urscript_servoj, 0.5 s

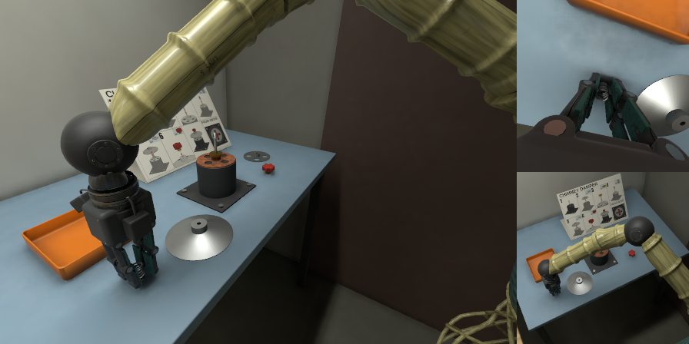R joints 121 4 36 83 138 53 67, 826 31 28, 0 0 -100, -36 -93 0, 21. Torso joints 559. Camera 570 289 375, 15 -88 -45, -98 -18 3
servoj([2.1135, 0.0671, 0.6207, 1.4490, 2.4125, 0.9186, 1.1654])
rq_move(206)
set_torso([0.559])

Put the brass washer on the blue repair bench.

servoj([2.1301, 0.0735, 0.6296, 1.4512, 2.4168, 0.9360, 1.1630])
rq_move(129)
